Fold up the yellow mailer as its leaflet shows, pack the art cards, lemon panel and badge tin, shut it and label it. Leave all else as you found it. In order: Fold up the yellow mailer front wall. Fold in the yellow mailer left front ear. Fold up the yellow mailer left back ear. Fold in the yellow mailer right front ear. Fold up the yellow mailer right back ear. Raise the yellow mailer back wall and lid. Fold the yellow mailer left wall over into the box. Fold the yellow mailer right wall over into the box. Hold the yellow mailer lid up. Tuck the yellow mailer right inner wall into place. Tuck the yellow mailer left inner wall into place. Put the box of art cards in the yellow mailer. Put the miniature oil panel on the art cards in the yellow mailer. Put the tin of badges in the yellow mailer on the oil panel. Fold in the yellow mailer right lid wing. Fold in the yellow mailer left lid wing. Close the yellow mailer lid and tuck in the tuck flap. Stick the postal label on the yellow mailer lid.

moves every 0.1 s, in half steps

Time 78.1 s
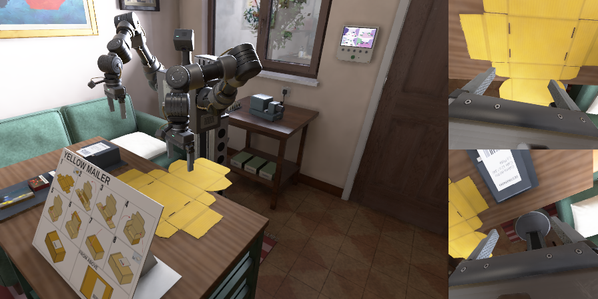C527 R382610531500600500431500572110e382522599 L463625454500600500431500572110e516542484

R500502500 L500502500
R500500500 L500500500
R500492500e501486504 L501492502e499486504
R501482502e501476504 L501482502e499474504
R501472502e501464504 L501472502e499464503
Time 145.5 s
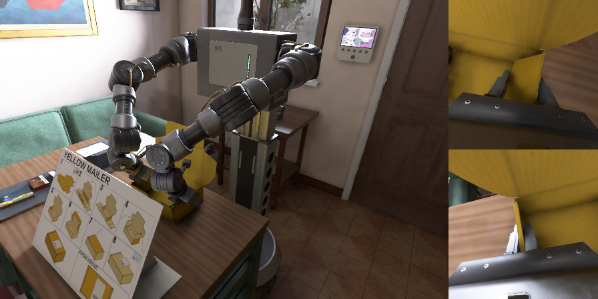C527 R436655471538576553581500441009e413560481 L474655443524578558583515446055e506561415

L506526504513502495492
L509514501512504492500
L512500498509504488490
L515498495507506485480
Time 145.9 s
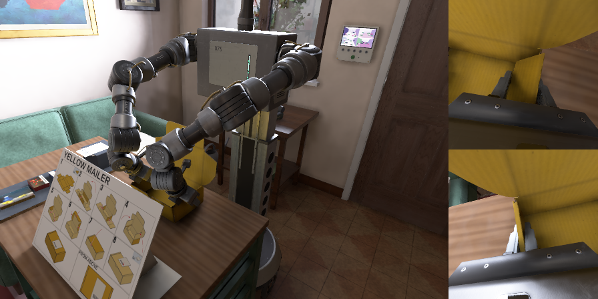C527 R436655471538576553581500441009e412560481 L474655442526579556583512445047e505560416

L517498494505508483490
R507520502 L515500495505506483490
L518502491500504483490
L514504491498504488475
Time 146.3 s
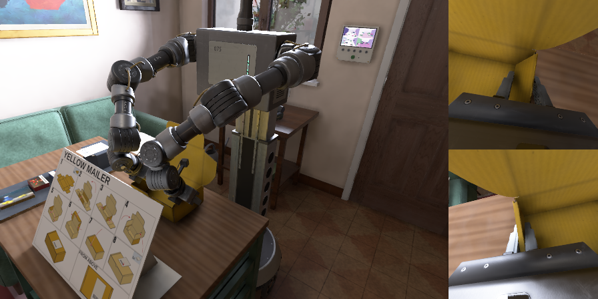C527 R436655470538576553581500441009e412560481 L477654441536576553581502442038e499559421

L510504492500502494500
R504520505 L506504494501500497479
L506504494501500497500
hold
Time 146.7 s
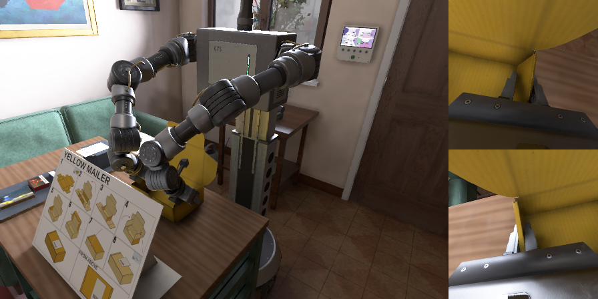C527 R436655470538576553581500441009e412560481 L478654441538576553581501441027e498559422

hold
hold
hold
R504520505 L494508502
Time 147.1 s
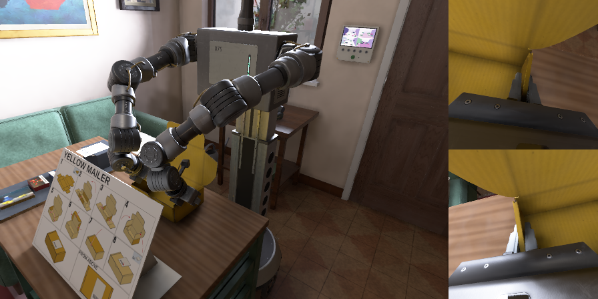C527 R436655470538576553581500441009e412560481 L479654440538576553581500441009e499559422

L494516502
L494522502502502499497
L495530504502502499497
L498536505
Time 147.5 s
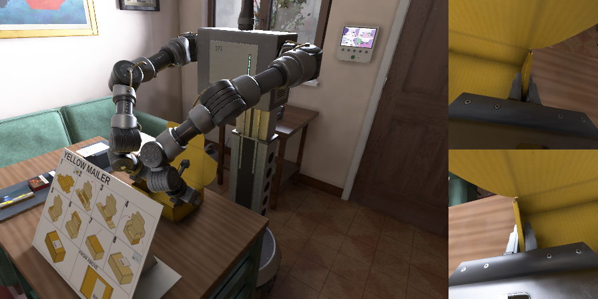C527 R436655470538576553581500441009e413560481 L479654439539575553581500441009e498560423

L498540505
L498542507
L498544507
L498544507
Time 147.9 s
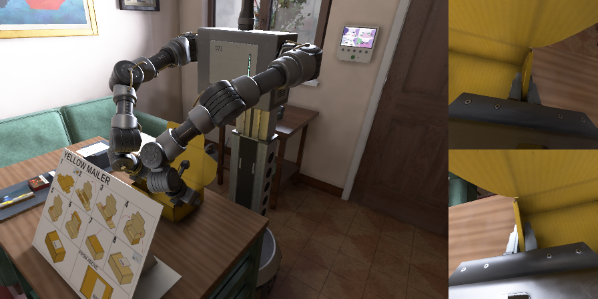C527 R436655470538576553581500441009e413560481 L479655439539576552581499441009e498561423

R494506494502500499500 L494506494502500499500
L494506494502500499500
hold
hold
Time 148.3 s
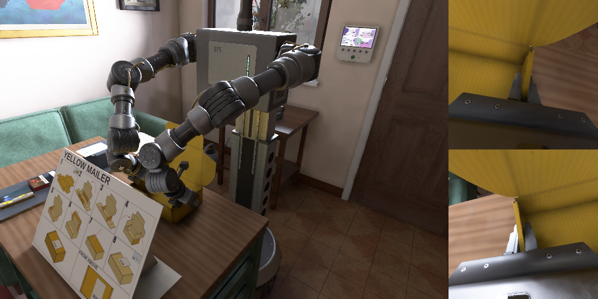C527 R435655469538576553581500441009e412560481 L478656438538577551581500441009e498560422

hold
R503506501 L503504503501500497510
L503504503501500497503
hold
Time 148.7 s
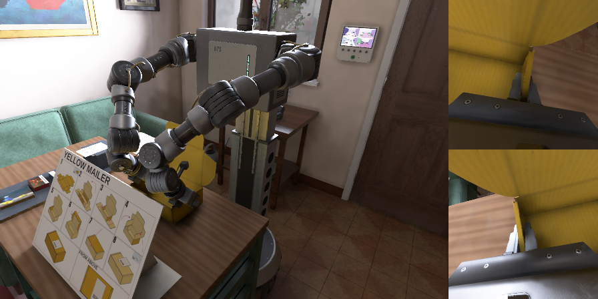C527 R436655469538576553581500441009e413560481 L478656438538577551581499441016e498560422

L504508505504500499500
L506514511506500498500
L507510513505500496500
L506502511
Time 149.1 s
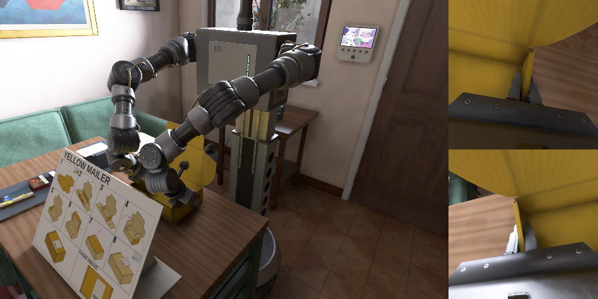C527 R436655469538576553581500441009e413560481 L478655439538576553581500441012e498560423

R501506502 L505500509
hold
hold
hold
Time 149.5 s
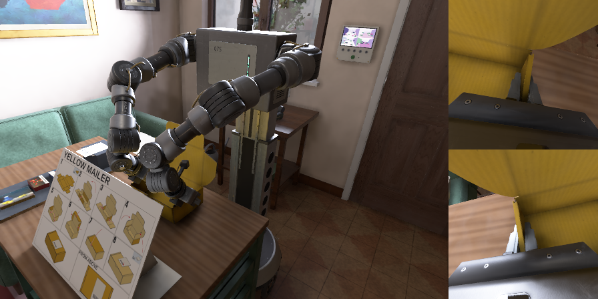C527 R436655469538576553581500442009e413560481 L479655440539575553581500441012e498560422

R501508502501500497520 L498506501502500499516
R501502502 L497500497502498499500
R496462499 L493466492
R485422493502502499540 L493428486502496499523
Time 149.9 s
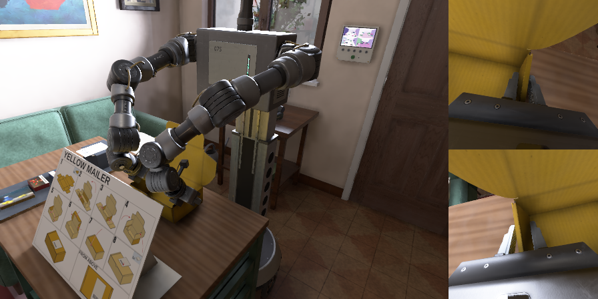C527 R436652470538576553581500442029e411558481 L478652439539575554582500442027e498558422

R464412489497516510540 L502420482499484498500
R447430493490532520540 L516436480497470499500
R427454496485544529540 L529454473496454499500
R414470496484552533528 L535466467496442499500
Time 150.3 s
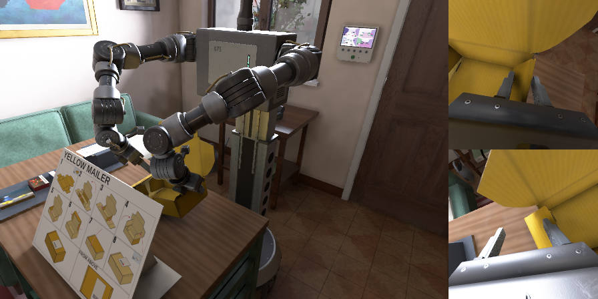C527 R425636468537584540567505426086e395544492 L481638435527576559592499460036e513548407

R411476495482556534500 L541474465495436498500
R411478495482556534507 L541478466497434497500
R405478501482556534500 L542480468497434499500
R403482507485554531500 L540480469496436499500
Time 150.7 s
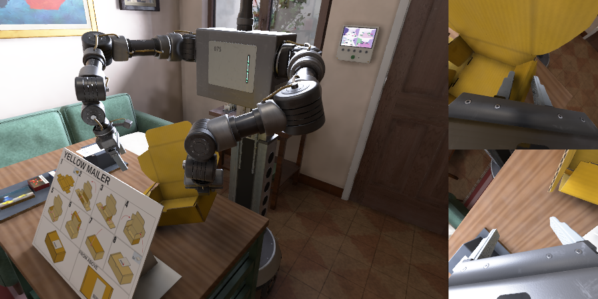C527 R405631467526595515530507405107e380538512 L489632427498578563600497507036e547551393

R396488513490550520500e463476570 L540480469496436499500
R390494519494546508500e471486563 L539480467496436499500
R386498525498542501500e475490555 L541482466495436498500
R385500528497542499500 L540482469495436498500
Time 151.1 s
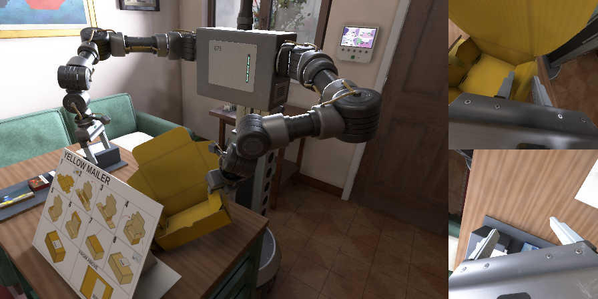C527 R382629471520598503495504400107e373536525 L498627420471581552586497552036e577553391

R383500528498542501500 L540480469496436499500
R383498528498542501500 L539482472496440499500e602486524
R387498527498542501500 L523490481497462499500
R385500528496542501500 L508498493500486500500
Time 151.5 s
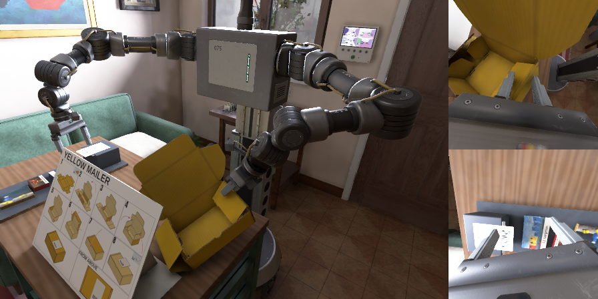C527 R357627477520598494464502407107e371537531 L505623415454582534559499581036e597552395

R382504527498542501500
R388502525498540501500
R433500513499524503500
R478500504
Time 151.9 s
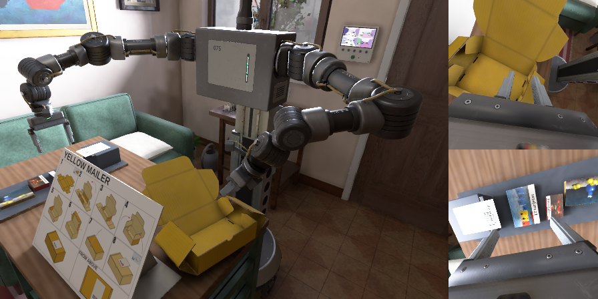C527 R336627482518598488441501419107e372541528 L505623415454582534558499581036e597552395

hold
hold
hold
hold
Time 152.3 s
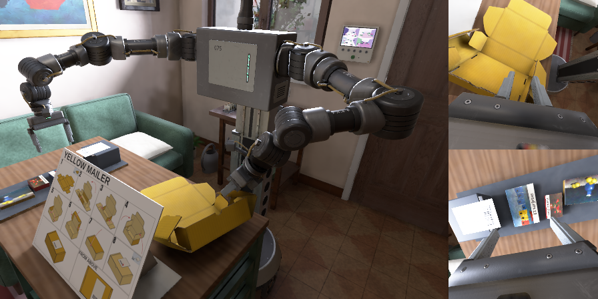C527 R336627482517598488441500419107e372541527 L505623415454582534558499581036e597552395

R500504500 L499502503
R501504502
hold
hold
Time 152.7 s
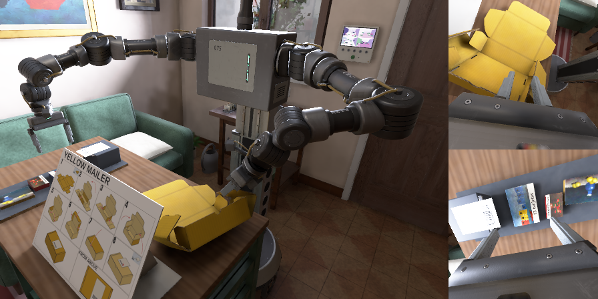C527 R336627482517598488441500419107e372541527 L505623415454582534558499581036e597552395

hold
R531490521490498495496 L505486496500500500508
R559472543480494492500e458488657 L510466492
R576460558474492492500 L509460490497486492500
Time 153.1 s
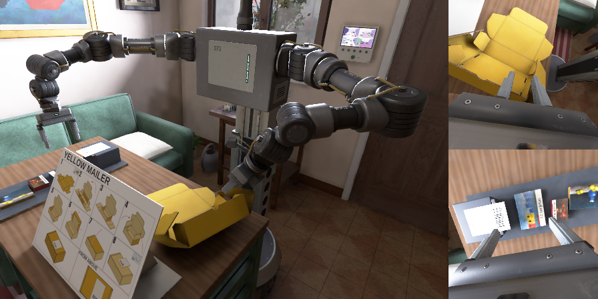C527 R344624487521596480443495418103e368540543 L506619413454582534557499582043e598550395

R586462563471492491496 L508466487493460479500
R598474555469490490500 L503478480491440469500
R608488547466488487496 L500488470489430463500e442458480
R614500541463488485500 L497494467489428463500
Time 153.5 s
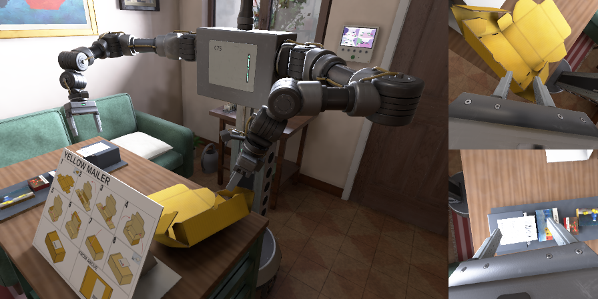C527 R362619498527589463448482417095e368543578 L507614410462592512523496597044e593544393

R616508540461488484496 L494496470489428462500e397428477
R620514539461486484500 L493496475489428462500e370404486
R621514538461486484496 L495496474488426460500e358384501
R619514537461488484500 L497496473489426462500e356386519
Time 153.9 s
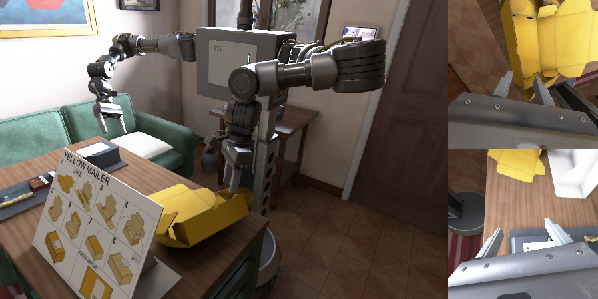C527 R390622506541570442453461420087e375545600 L506613403493599489464507593044e568527390

R621516536461488484496 L500498470487426462500e357404533
R618512535461488486500 L499496479490444472500e393434533
R621514536461488486496 L499500490495472485500e444464522
R623514535459488487500 L501502497499492496500e486486507
